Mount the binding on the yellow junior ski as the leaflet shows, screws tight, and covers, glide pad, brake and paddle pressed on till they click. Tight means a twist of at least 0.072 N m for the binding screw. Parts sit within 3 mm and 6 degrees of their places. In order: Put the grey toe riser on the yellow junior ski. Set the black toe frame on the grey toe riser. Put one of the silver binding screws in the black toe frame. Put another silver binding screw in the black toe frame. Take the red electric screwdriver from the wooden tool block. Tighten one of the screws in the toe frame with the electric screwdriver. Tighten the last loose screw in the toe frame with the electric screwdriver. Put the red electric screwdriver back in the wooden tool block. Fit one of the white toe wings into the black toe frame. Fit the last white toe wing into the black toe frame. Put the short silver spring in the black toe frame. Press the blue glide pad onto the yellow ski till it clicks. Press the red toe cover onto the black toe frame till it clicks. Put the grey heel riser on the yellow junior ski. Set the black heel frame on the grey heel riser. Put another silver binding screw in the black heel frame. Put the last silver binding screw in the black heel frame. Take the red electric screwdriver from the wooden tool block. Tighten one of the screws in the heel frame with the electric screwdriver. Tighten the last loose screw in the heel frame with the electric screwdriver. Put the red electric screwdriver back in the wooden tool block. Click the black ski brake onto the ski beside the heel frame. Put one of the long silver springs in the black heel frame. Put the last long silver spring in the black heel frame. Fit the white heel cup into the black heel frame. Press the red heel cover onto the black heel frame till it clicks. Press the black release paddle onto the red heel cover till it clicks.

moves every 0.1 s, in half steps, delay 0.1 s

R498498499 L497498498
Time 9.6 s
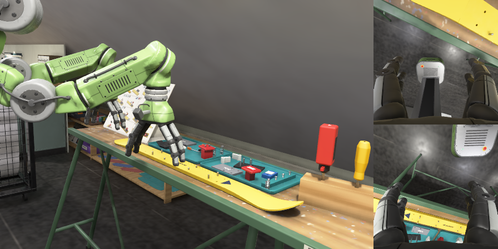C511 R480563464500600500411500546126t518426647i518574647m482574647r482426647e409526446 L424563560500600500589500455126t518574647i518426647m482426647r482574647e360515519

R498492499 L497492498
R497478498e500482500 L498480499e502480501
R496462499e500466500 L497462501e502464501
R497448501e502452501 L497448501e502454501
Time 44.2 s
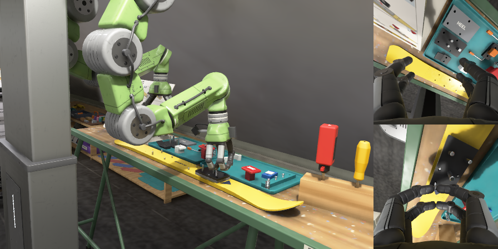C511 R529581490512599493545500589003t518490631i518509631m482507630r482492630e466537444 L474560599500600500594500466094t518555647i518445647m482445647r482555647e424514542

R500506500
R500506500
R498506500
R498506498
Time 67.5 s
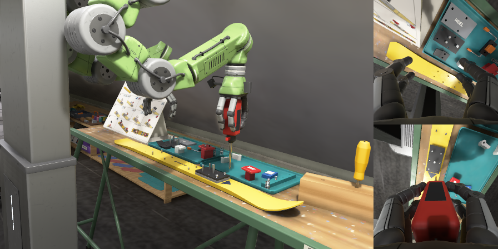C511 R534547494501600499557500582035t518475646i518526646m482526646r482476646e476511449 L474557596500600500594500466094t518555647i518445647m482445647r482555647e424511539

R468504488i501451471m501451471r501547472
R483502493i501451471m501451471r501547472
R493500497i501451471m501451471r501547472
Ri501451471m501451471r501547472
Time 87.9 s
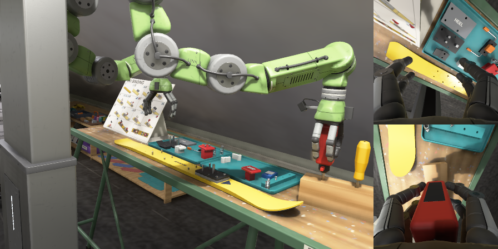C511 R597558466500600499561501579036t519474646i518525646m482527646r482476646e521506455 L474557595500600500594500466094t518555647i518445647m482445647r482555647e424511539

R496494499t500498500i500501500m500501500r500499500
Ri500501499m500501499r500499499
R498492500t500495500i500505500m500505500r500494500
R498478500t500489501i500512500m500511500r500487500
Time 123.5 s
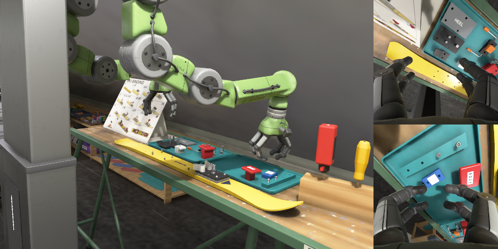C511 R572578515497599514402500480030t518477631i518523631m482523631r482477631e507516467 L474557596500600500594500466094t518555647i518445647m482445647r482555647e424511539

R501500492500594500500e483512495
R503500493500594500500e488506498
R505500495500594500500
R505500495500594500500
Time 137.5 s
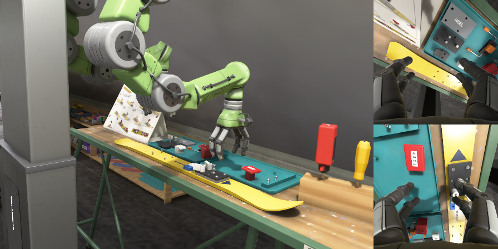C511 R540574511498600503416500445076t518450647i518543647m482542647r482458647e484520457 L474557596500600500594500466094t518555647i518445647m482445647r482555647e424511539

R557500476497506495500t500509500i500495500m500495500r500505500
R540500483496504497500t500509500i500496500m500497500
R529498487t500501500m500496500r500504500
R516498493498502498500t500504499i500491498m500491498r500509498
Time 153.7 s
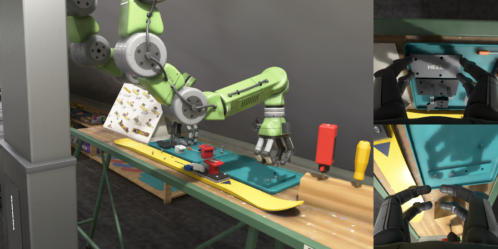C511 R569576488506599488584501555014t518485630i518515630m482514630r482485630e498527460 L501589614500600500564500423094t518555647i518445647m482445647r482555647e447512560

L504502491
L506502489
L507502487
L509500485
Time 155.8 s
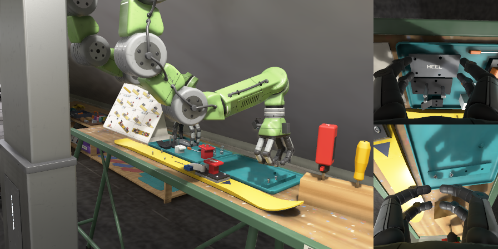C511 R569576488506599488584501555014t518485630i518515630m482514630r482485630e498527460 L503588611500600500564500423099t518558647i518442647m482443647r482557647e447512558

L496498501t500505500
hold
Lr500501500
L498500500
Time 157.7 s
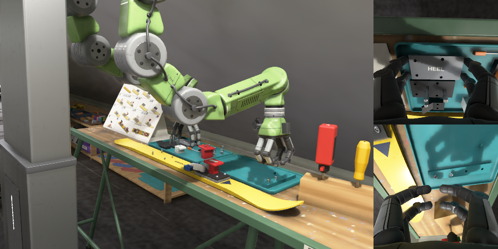C511 R569576488506599488584501555014t518485630i518515630m482514630r482485630e498527460 L503590611500600500564500423110t518563647i518437647m482436647r482564647e447512559

Lt500502500i500500501m500505500r500494500
Lm500506500
Lm500502500r500499500
Lt500496501i500507501m500506502r500493502
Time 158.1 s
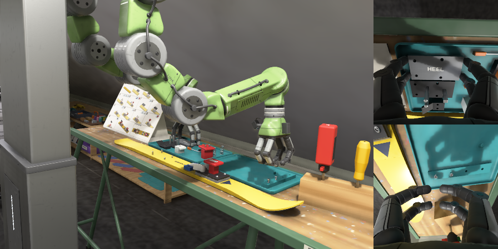C511 R569576488506599488584501555014t518485630i518515630m482514630r482485630e498527460 L503590611500600500564500423110t518563647i518438647m482439646r482561646e448512559

L496500497t500494501i500510501m500509502r500490502
L496494497
L496486497i500508501
L498480500
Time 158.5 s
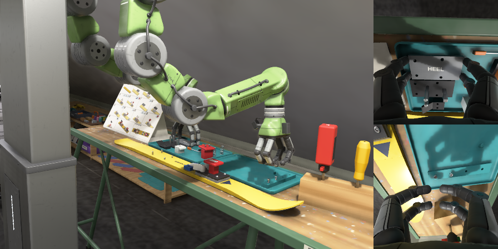C511 R569576488506599488584501555014t518485630i518515630m482514630r482485630e498527460 L503590611500600500564500423106t518562647i518439647m482439647r482561646e447512559

L498480500
L498472500
L497464495
L487454481
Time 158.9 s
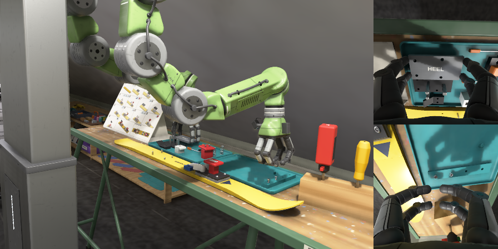C511 R569576488506599488584501555014t518485630i518515630m482514630r482485630e498527460 L503585611500600500564500423106t518562647i518439647m482439647r482561646e447512558

L473454460
L454466432
L438480407
L431492393
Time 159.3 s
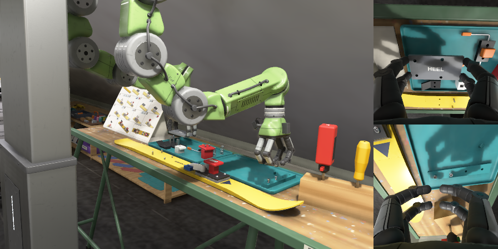C511 R569576488506599488584501555014t518485630i518515630m482514630r482485630e498527460 L496577601501600501564500423106t518562647i518439647m482439647r482561646e440513551

L429498393
L429502393
L430502395
L433504400
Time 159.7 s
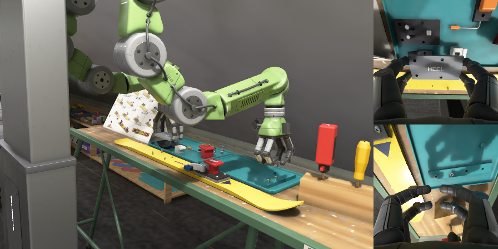C511 R569576488506599488584501555014t518485630i518515630m482514630r482485630e498527460 L482576579501600501564500423106t518562647i518439647m482439647r482561646e423519533

L438506407
L447510423
L460514442498498502500
L473518460
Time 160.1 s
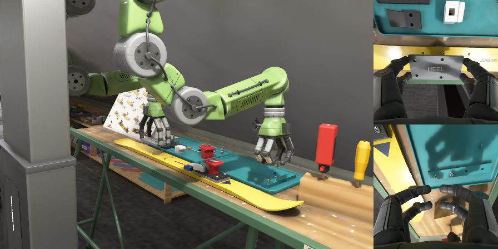C511 R569576488506599488584501555014t518485630i518515630m482514630r482485630e498527460 L470578562501600501564500424106t518562647i518439647m482439647r482561646e406519521

L484518477498500502500
L492512488
L495504495
hold
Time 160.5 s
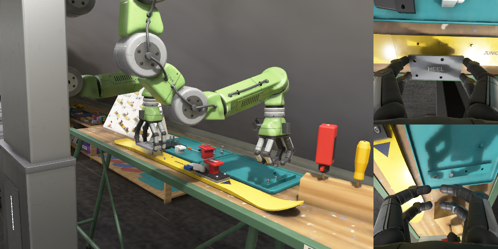C511 R569576488506599488584501555014t518485630i518515630m482514630r482485630e498527460 L468581557500600500565500424106t518562647i518439647m482439647r482561646e402520518

hold
L510500510
L522504523
L526510525502500498500
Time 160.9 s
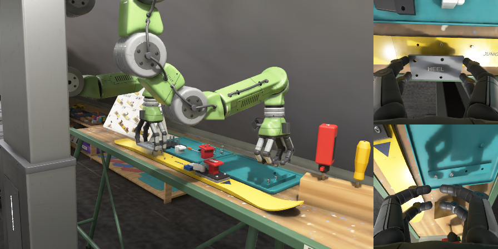C511 R569576488506599488584501555014t518485630i518515630m482514630r482485630e498527460 L469581559500600500565500424106t518562647i518439647m482439647r482561646e402520518

L519516518
L509512508
hold
hold
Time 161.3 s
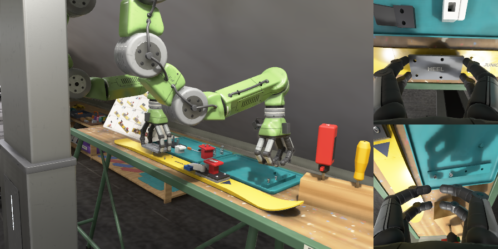C511 R569576488506599488584501555014t518485630i518515630m482514630r482485630e498527460 L473584562500600500565500424106t518562647i518439647m482439647r482561646e407522521

hold
hold
L500500500
L500504500
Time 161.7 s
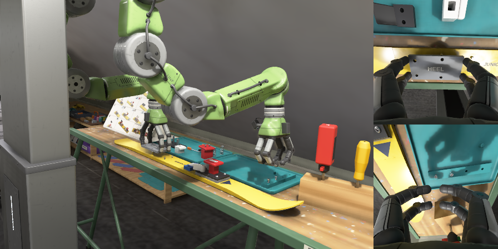C511 R569576488506599488584501555014t518485630i518515630m482514630r482485630e498527460 L472583562501600501565500424106t518562647i518439647m482439647r482561646e407522521

L498506500
L498508500
L496508497
L496508497
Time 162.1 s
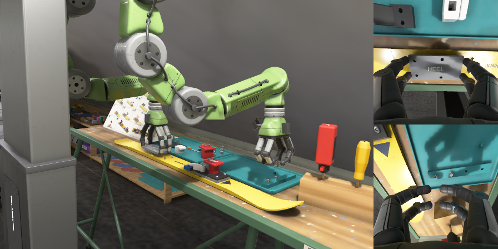C511 R569576488506599488584501555014t518485630i518515630m482514630r482485630e498527460 L473585562500600501565500424106t518562647i518439647m482439647r482561646e407522521

L498508500
L498510500
L498508500
L498508498
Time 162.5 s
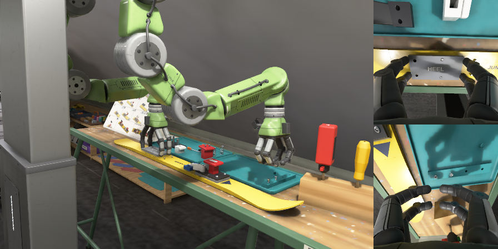C511 R569576488506599488584501555014t518485630i518515630m482514630r482485630e498527460 L472587562500600501565500424106t518562647i518439647m482439647r482561646e407523521

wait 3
L498500500t500498501i500504501m500504501r500496501
Lt500499500i500500501m500500501r500500501
L498498500t500501500i500499500m500499500r500501500
Lt500502500i500498500m500498500r500501500
L498496500t500503500i500498500m500498500r500502500
L498494500t500503500i500497500m500497500r500503500
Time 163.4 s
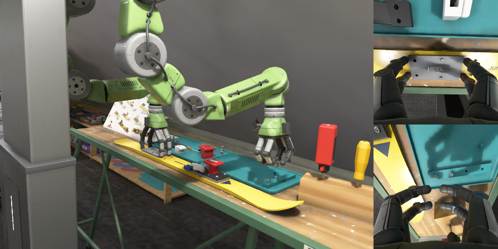C511 R569576488506599488584501555014t518485630i518515630m482514630r482485630e498527460 L472588562500600501565500424110t518563647i518437647m482437647r482563646e407523521

L498488500m500497500r500504500
L498482500r500502500
L498480500
L498482500
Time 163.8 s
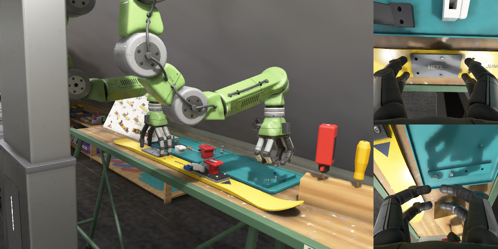C511 R569576488506599488584501555014t518485630i518515630m482514630r482485630e498527460 L472585562501600501565500424116t518566647i518435647m482434647r482567646e406522521

L498488498r500499500
hold
hold
hold
L504494513500486500500t500495500i500505500m500505500r500494500
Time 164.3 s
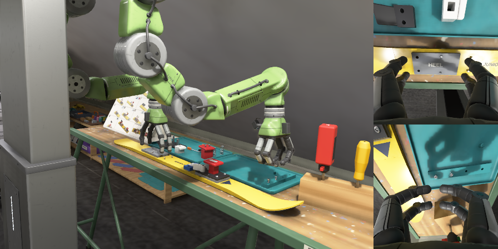C511 R569576488506599488584501555014t518485630i518515630m482514630r482485630e498527460 L472583562501600501565500424116t518566647i518435647m482434647r482566646e406521521

L510490524500472500500t500489500i500510500m500511500r500488500
L515486537500456500500t500489500i500511500m500512500r500487500
L520484546500446500500t500492500i500511500m500511500r500487500
L526482558500432500500t500495500i500511500m500512500r500487500
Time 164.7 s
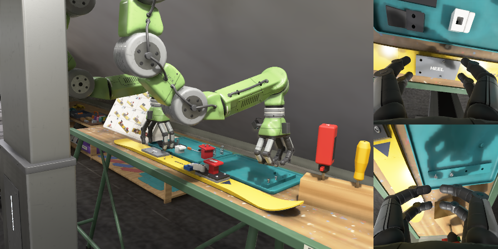C511 R569576488506599488584501555014t518485630i518515630m482514630r482485630e498527460 L474582566500600501577500437098t518557647i518443647m482443647r482556646e410522523

L530480567500422500500t500496500i500511500m500512500r500487500
L531480571500416500500t500495500i500511500m500512500r500487501
L531484571500416500500t500493500i500511500m500512500r500488500
L531486573502416498500t500491500i500512500m500512500r500488500
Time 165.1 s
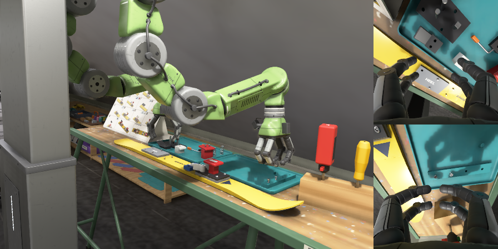C511 R569576488506599488584501555014t518485630i518515630m482514630r482485630e498527460 L481578580500600500599500486079t518551647i518456647m482457647r482541647e421522532

L531488571502418498500t500491500i500512500m500512500r500488500
L527492560500428500500t500491500i500512500m500511500r500495500
L521494549500440500500t500489500i500506500m500505500r500495500
L515496537502454498500t500488500i500505500m500504500
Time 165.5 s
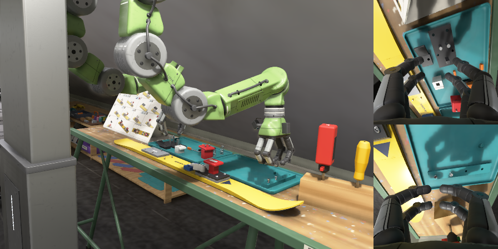C511 R569576488506599488584501555014t518485630i518515630m482514630r482485630e498527460 L488576594500600499591501542055t518540647i518469647m482470647r482528647e431520543

L511496529502466498500t500498499i500503499
L505498515502480498500t500496499i500509498m500509498r500492498
Lt500497500i500501500m500501500r500499500
L498498498500500500500r500501500
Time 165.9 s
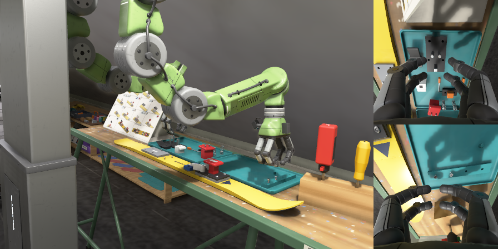C511 R569576488506599488584501555014t518485630i518515630m482514630r482485630e498527460 L490576601500600500576500564041t518532646i518475646m482475647r482525646e435520547

Lt500499500i500497501r500503501
Lt500497500
L498502500
L498512498
